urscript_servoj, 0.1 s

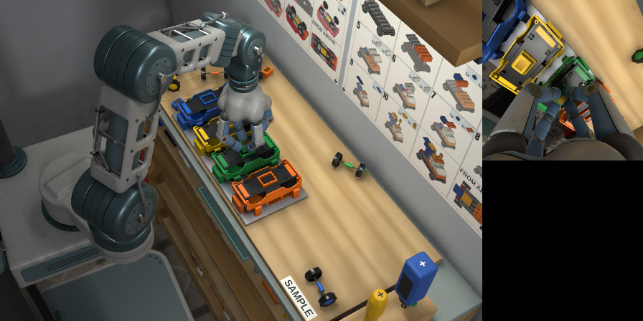R joints 71 -101 14 109 9 59 107, 432 -15 115, 0 -9 -100, 8 -99 9, 14, tips 0 -17 157, 19 0 157, 0 16 157, -22 0 157. Torso joints 545. Base. Camera 51 -813 1135, 26 57 -78, 91 -42 0
servoj([1.2442, -1.7607, 0.2523, 1.8984, 0.1617, 1.0271, 1.8680])
rq_move(233)
set_thumb([0.000, -0.017, 0.157])
set_index([0.019, 0.000, 0.157])
set_middle([0.000, 0.016, 0.157])
set_ring([-0.022, 0.000, 0.157])
set_torso([0.545])
set_base([0.000, 0.000, 0.0000])

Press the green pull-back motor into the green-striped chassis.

servoj([1.2466, -1.7615, 0.2621, 1.9075, 0.1566, 1.0075, 1.8724])
rq_move(255)
set_thumb([0.000, 0.002, 0.147])
set_index([-0.009, -0.002, 0.140])
set_middle([0.001, -0.012, 0.138])
set_ring([0.006, -0.002, 0.141])
